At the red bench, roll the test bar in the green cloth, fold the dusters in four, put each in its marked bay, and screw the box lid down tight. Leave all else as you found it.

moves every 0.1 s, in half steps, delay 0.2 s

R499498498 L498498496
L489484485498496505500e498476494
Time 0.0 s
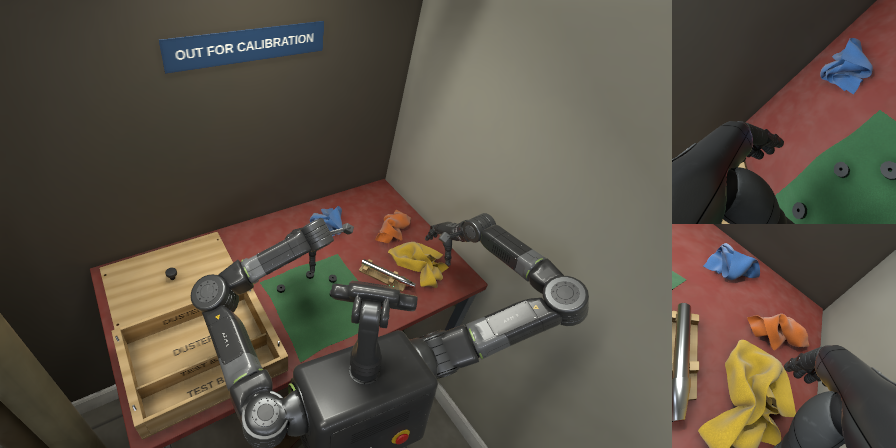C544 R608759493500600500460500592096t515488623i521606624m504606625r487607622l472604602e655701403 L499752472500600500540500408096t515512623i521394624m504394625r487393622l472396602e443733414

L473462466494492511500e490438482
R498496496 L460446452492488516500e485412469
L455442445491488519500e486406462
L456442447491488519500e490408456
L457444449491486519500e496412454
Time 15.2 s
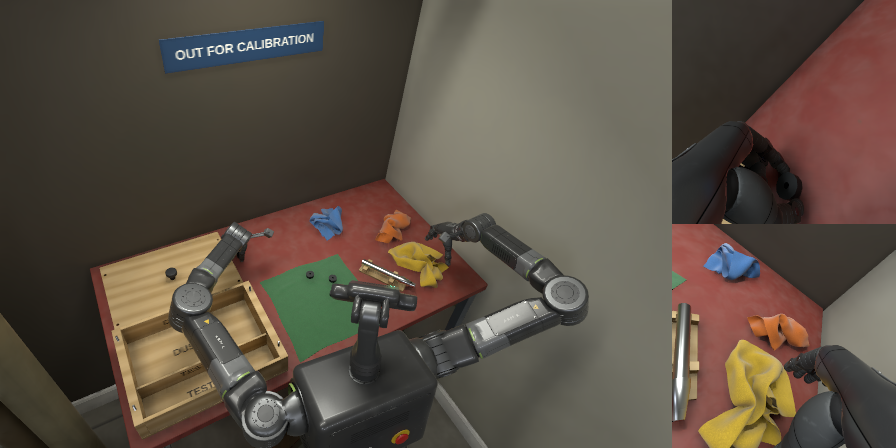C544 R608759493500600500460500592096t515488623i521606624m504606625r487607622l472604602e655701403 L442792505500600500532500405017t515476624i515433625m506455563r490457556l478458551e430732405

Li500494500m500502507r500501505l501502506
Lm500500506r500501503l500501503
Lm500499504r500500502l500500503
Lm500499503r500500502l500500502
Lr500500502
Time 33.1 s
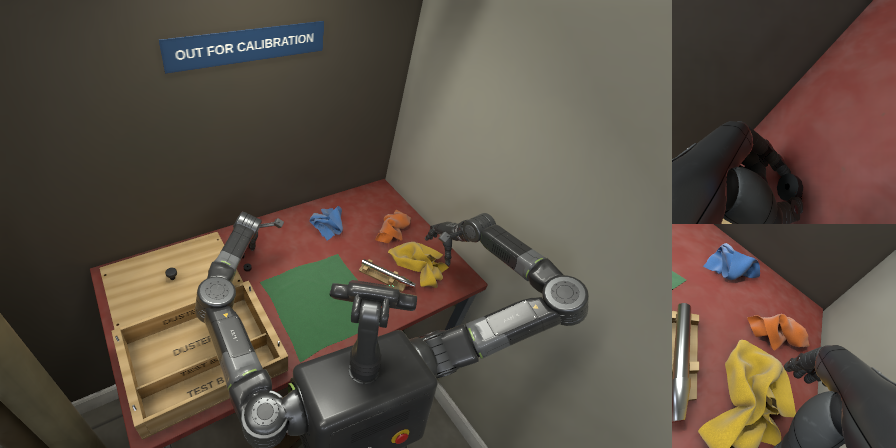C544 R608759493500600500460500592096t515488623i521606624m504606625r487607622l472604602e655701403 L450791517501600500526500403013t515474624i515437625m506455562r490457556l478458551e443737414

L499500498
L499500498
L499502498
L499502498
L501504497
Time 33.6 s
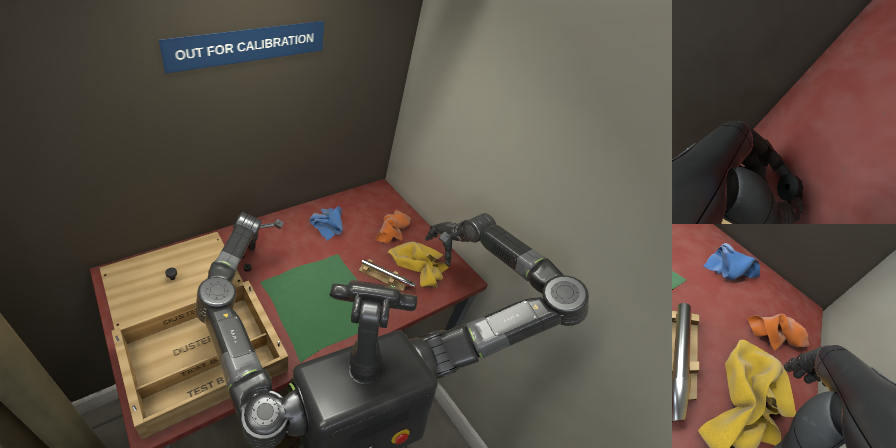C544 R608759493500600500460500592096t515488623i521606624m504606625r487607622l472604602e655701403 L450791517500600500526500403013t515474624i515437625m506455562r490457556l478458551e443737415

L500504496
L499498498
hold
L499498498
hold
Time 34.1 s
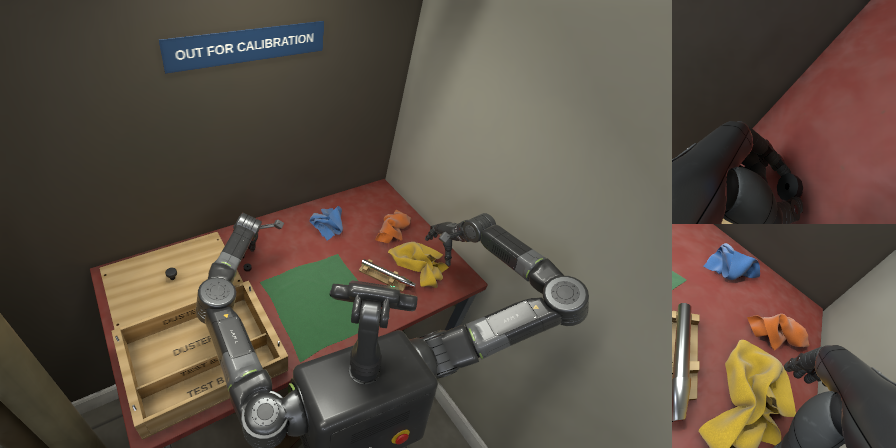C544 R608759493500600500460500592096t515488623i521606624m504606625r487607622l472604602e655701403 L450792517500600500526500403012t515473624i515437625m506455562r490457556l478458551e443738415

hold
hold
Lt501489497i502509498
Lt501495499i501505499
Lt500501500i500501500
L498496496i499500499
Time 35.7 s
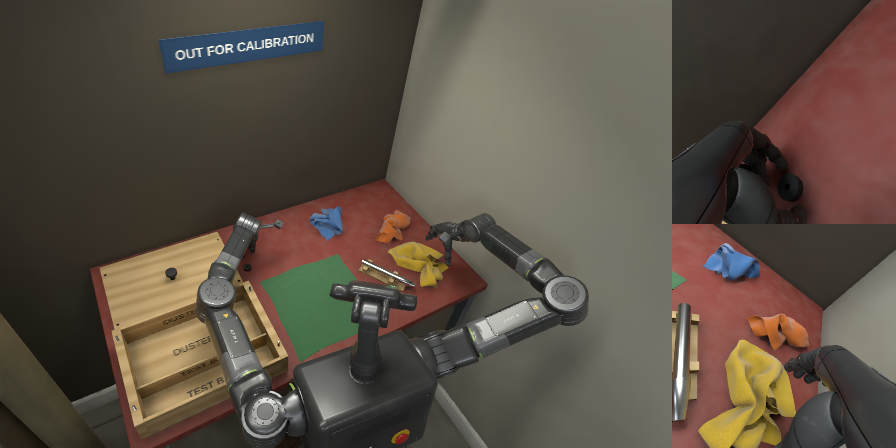C544 R608759493500600500460500592096t515488623i521606624m504606625r487607622l472604602e655701403 L449792517500600500526500403027t515483624i515424625m506457572r490460562l479460557e443737415

Lr500500501
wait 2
L507464495
L515434489
L537438474500502500500
L558472458498504501500
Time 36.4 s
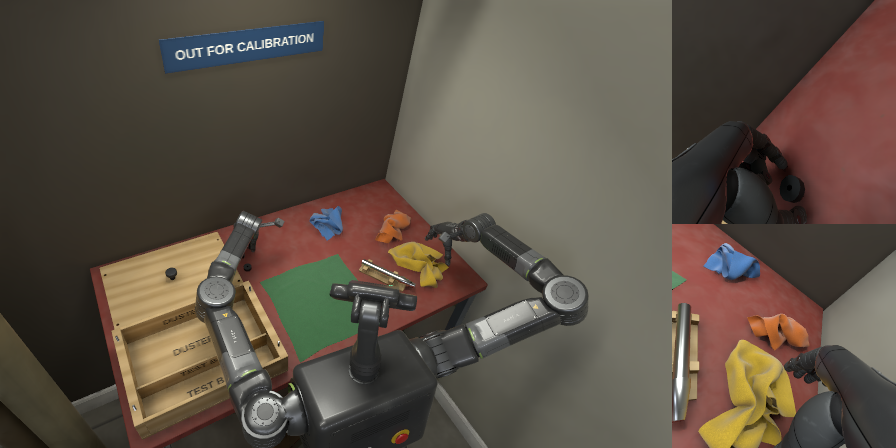C544 R608759493500600500460500592096t515488623i521606624m504606625r487607622l472604602e655701403 L450787516501600500526500403028t515483624i515424625m506456574r490460566l478461559e443736414

L572492450500506500500e477474481
L574498449500506500500e484472483
L574498449500506500500
L576496449498506501500
L576498449497506499500
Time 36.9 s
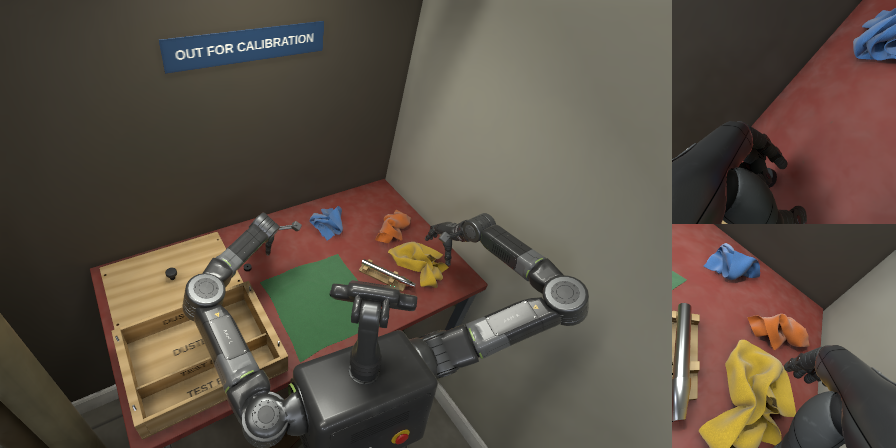C544 R608759493500600500460500592096t515488623i521606624m504606625r487607622l472604602e655701403 L467782506500600501522501403028t515483624i515424625m506456574r490460566l478461559e438728410

L574498449499508498500
L572498450e506482500
L573498447500506500500e512480503
L574498449498506501500e518480506
L574498449498506501500
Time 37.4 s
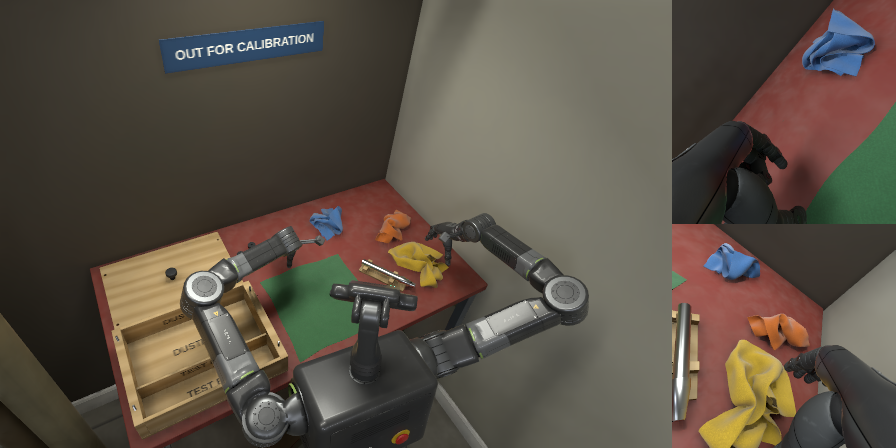C544 R608759493500600500460500592096t515488623i521606624m504606625r487607622l472604602e655701403 L486782493500600501517501402028t515483624i515424625m506456574r490460566l478461559e438724409

L576496449499506498500
L576498449499508498500
L574498449500506500500
L574498449500506500500e537486517
L574498449500506500500e539480514
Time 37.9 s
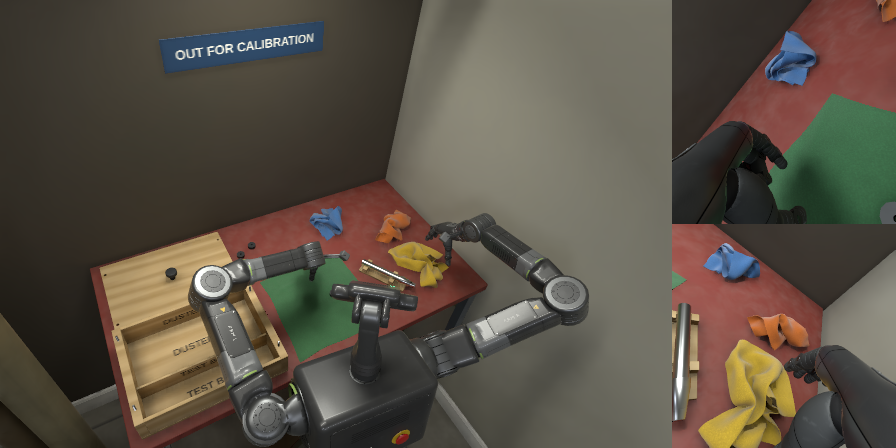C544 R608759493500600500460500592096t515488623i521606624m504606625r487607622l472604602e655701403 L506782480500600500511500401028t515483624i515424625m506456574r490460566l478461559e442720411

L570502451500506500500
L555524462
L537548474498504501500
L518546486
L504528494
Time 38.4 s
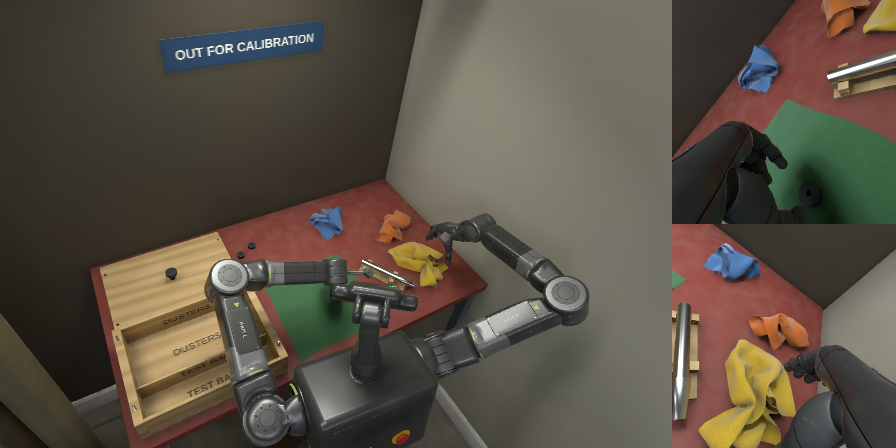C544 R608759493500600500460500592096t515488623i521606624m504606625r487607622l472604602e655701403 L523785469499600500507500400028t515483624i515424625m506456574r490460566l478461559e451718415

L499514498
L499508498
hold
hold
hold
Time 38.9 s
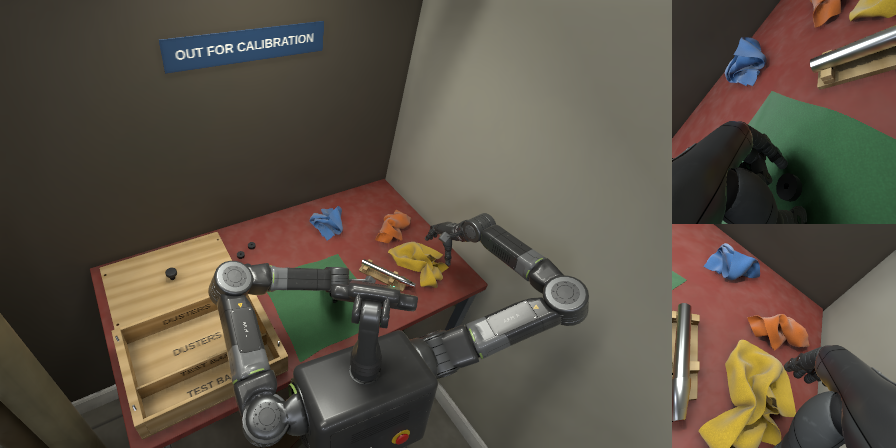C544 R608759493500600500460500592096t515488623i521606624m504606625r487607622l472604602e655701403 L524792468499600500506500400028t515483624i515424625m506456574r490460566l478461559e453722417

Lt500494500i500505500
Lt500489500i500511500
Lt500489500i500512500
Lt500498500i500503500
Lt501494498i501507498m500500498r500500498l501500498
Lt501490497i502510497m500500497r500500497
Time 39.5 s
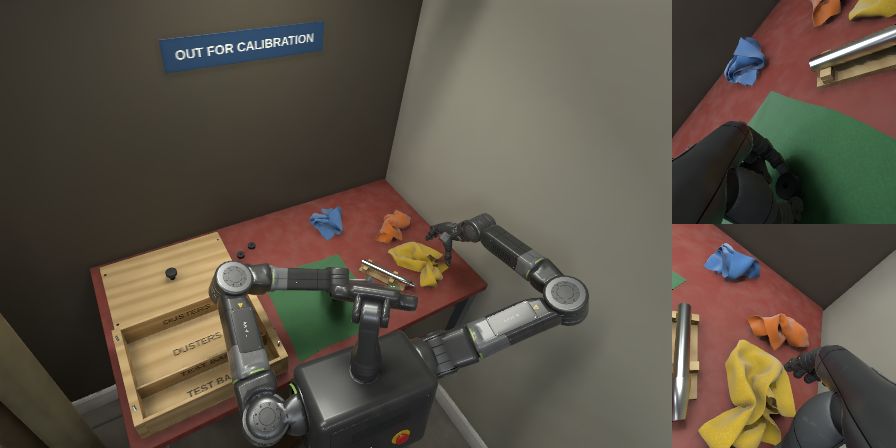C544 R608759493500600500460500592096t515488623i521606624m504606625r487607622l472604602e655701403 L524792468499600500506500400013t515473624i515434626m506456574r490460566l478461559e453722417

Lt501488497i501511497m500500497l501500497
Lt501490498m500500497r500500497
Lm500500497r500500497l501500498
Lm500500497l500500498
Lm500500497r500500497l500500498
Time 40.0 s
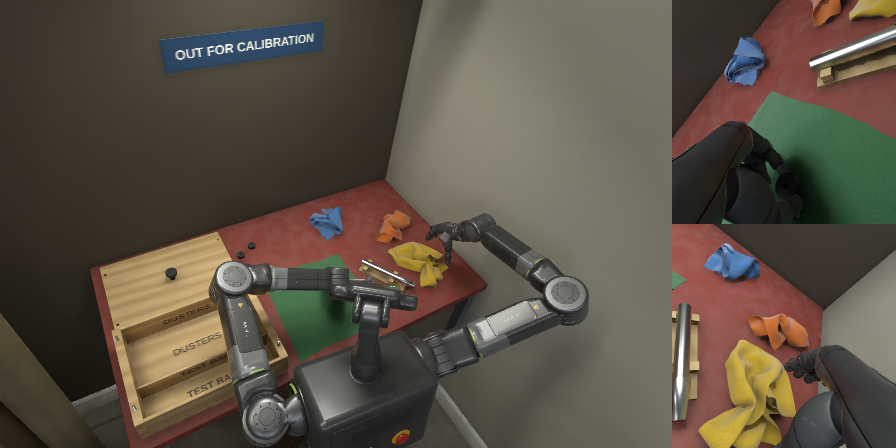C544 R608759493500600500460500592096t515488623i521606624m504606625r487607622l472604602e655701403 L524792468499600500506500400011t515472624i515435625m507456570r490460562l479461556e453722417

hold
Lm500500497r500499497l500499498
L497492499
L494464500m500500497l500499498
L486438504m500499498r500499499e492466486
L463444516502496499500e479470481
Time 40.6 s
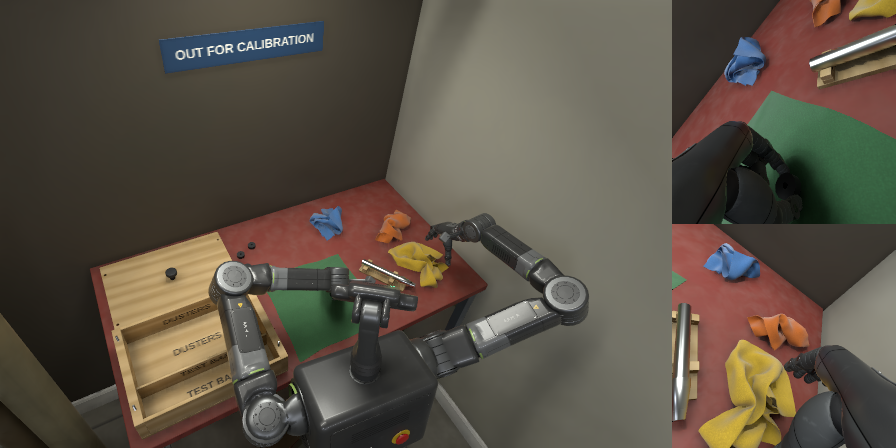C544 R608759493500600500460500592096t515488623i521606624m504606625r487607622l472604602e655701403 L524791468499600500506500400011t515472624i515435625m507456565r490459558l479460553e453722417

L438468528501494497500e465490480
L424488536499492498500m500500499r499499499l500499499e459502480
L420496538500494500500
L422498537500494500500
L420498538500492500500
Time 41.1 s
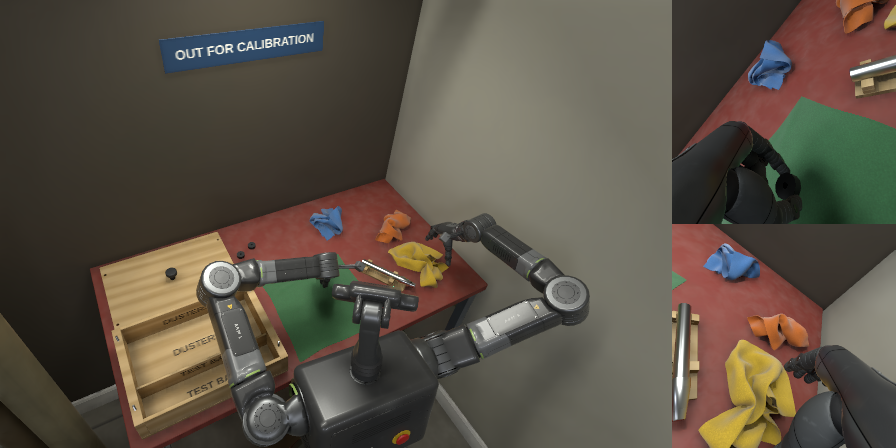C544 R608759493500600500460500592096t515488623i521606624m504606625r487607622l472604602e655701403 L513782474500600500510500400011t515472624i515435625m507455563r490458557l478459551e446718412

L420498538500492500500
L422498537503494501500e473506483
L422498537502494499500e479506487
L422498537502492499500
L420500538500492500500
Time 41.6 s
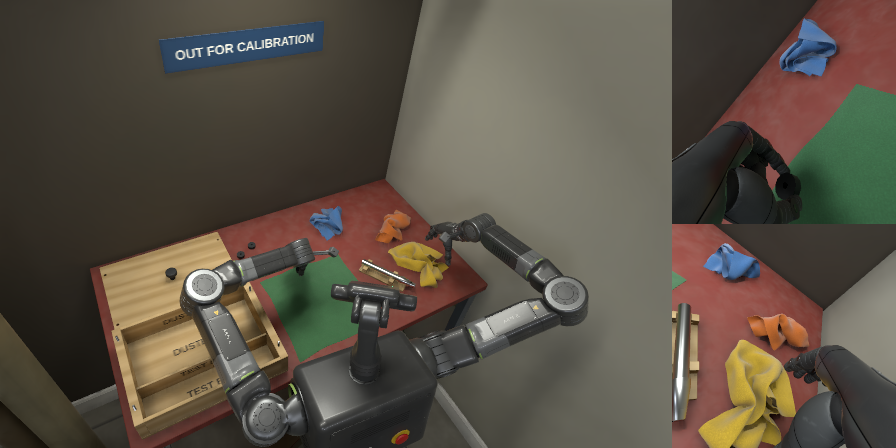C544 R608759493500600500460500592096t515488623i521606624m504606625r487607622l472604602e655701403 L493782484500600500516500401011t515472624i515435625m507455562r490458556l478458551e437721408

L420498538500494500500
L422496537500494500500
L424496536503492501500
L422496537503492501500e498508501
L425504534502494499500
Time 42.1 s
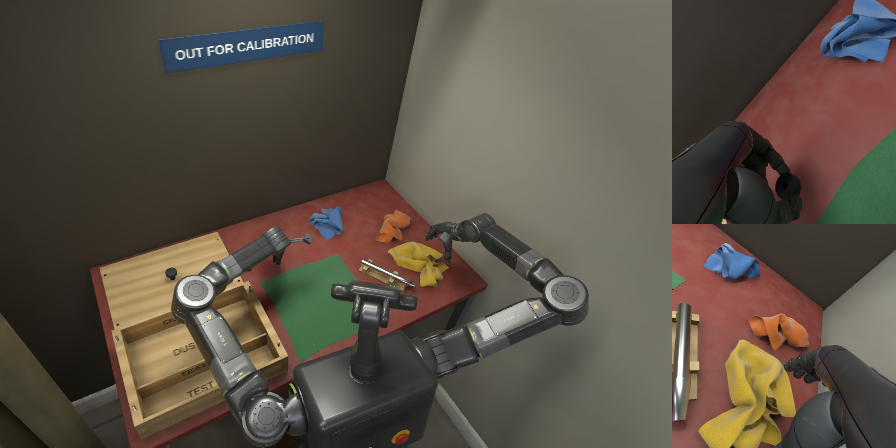C544 R608759493500600500460500592096t515488623i521606624m504606625r487607622l472604602e655701403 L473782495501600499522499402011t515472624i515435625m507455562r490458556l478458551e433724405

L444528526502496499500
L465552515500496500500
L485546506
L494524502
L499506498
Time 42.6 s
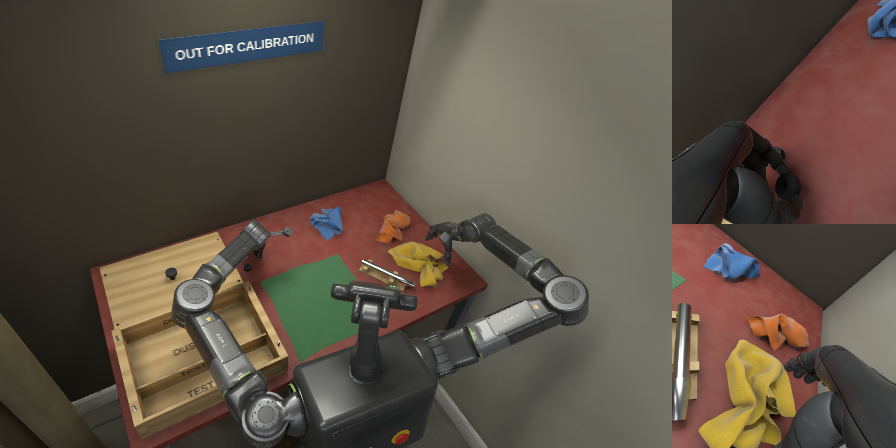C544 R608759493500600500460500592096t515488623i521606624m504606625r487607622l472604602e655701403 L457788503501600500527500404011t515472624i515435625m507455562r490458556l478458551e432730406

hold
hold
hold
hold
L499500498
L499502498t500490498r500499500
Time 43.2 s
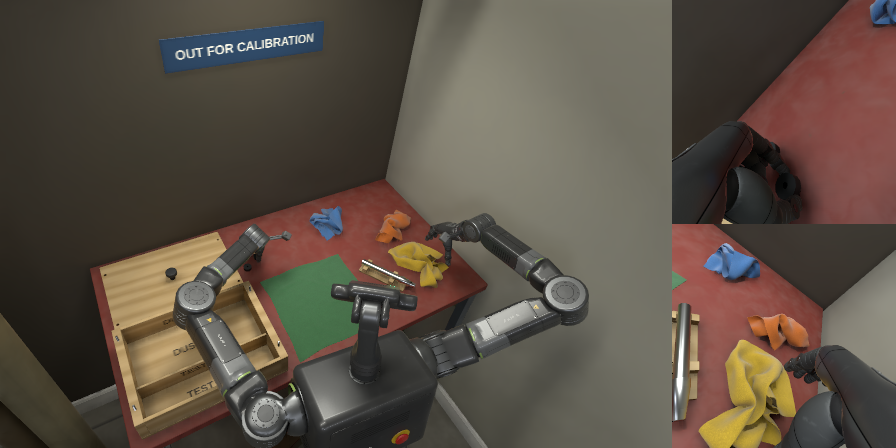C544 R608759493500600500460500592096t515488623i521606624m504606625r487607622l472604602e655701403 L457791503500600500527500404011t515472624i515435625m507455562r490458556l478458551e432732406

L499504498
L498504496
L500504496
L499504498
L499498498
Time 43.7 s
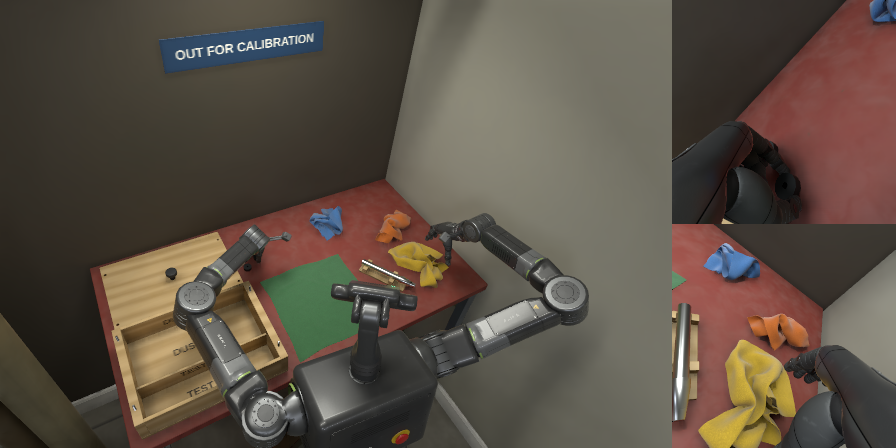C544 R608759493500600500460500592096t515488623i521606624m504606625r487607622l472604602e655701403 L457792503501600500527500404011t514472624i515435625m507455562r490457556l478458551e432733407

hold
hold
hold
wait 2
Lt501492498i501508498
Lt500497499i500503499
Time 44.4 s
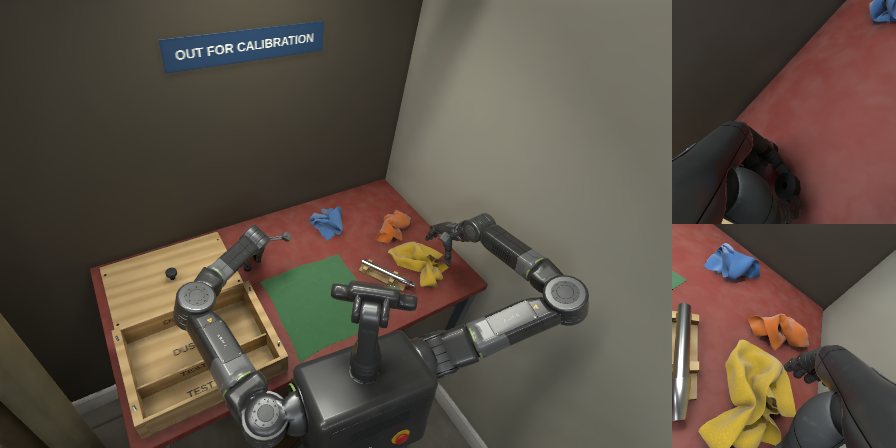C544 R608759493500600500460500592096t515488623i521606624m504606625r487607622l472604602e655701403 L457792503500600500527500404012t514472624i515435625m507455562r490457556l478458551e432733407

L498496496t500501500i500499500
Lt500501500i500499500
Lt500502500i500498500
L499498498t500502500i500498500
Lt500506500i500495500m500500501r500500501l500500501
Lt501508500i500492500m500501506r500502503l500501504
Lm500500507r500501503l500501503
Lt501504500m500500506r500502506l501502505
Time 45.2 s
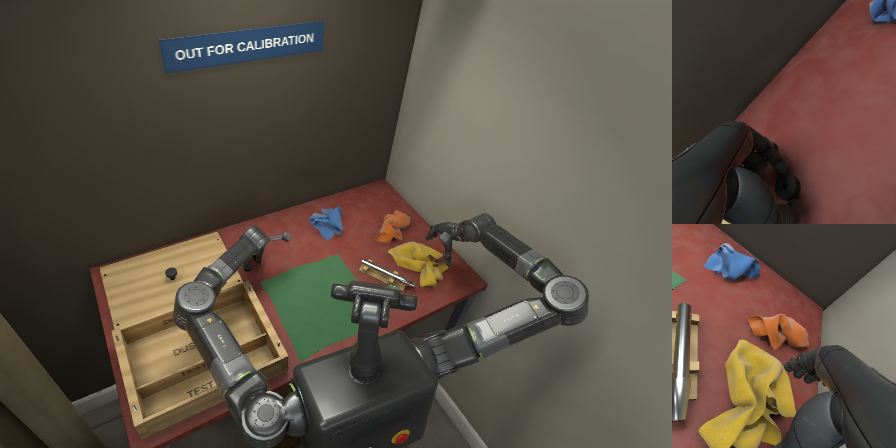C544 R608759493500600500460500592096t515488623i521606624m504606625r487607622l472604602e655701403 L457792503500600500527500404019t514477624i515430625m507455563r490457557l478458551e432733407

Li500498500m499500506r500500504l501500503
Lr500500504l500500503
Lm500501503r500500502l500500502
Lr500500502
Lm500500501
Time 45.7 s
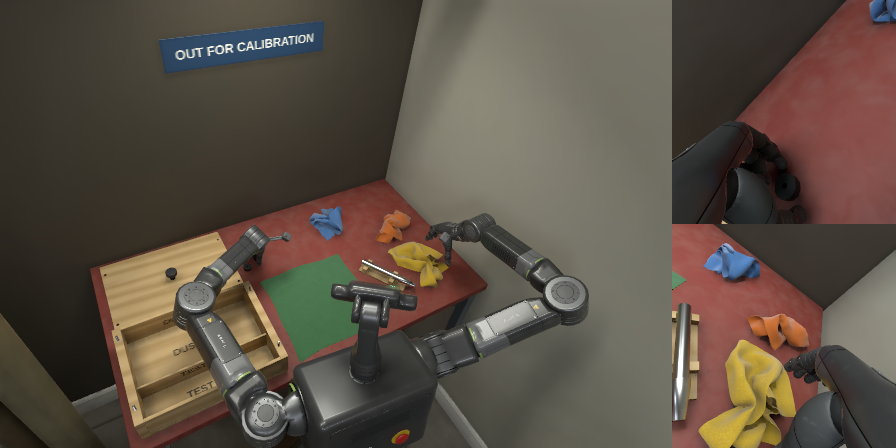C544 R608759493500600500460500592096t515488623i521606624m504606625r487607622l472604602e655701403 L457792503501600500527500404027t515482624i515424625m506456573r490459564l478460558e432733407

Lr500501501l501500501
Lr500501501
hold
Lr500500501l500501501
hold
R490500498500506500500t500505501i500495501m500495500r500495500l500497502 L499486498
R469506498500520500500t500510501i500490501m500489500r500489500l500492504 L499464498
R448510496500532500500t500511501i500488501m500488500r500488500l500491504 L500444494
R439512495500536500500t500513500i500488500m500488500r500488500l501492504 L500438489
R439514495502534499500t500512500i500489500m500488500r500488500l501494503e433436531 L504444479500502500500
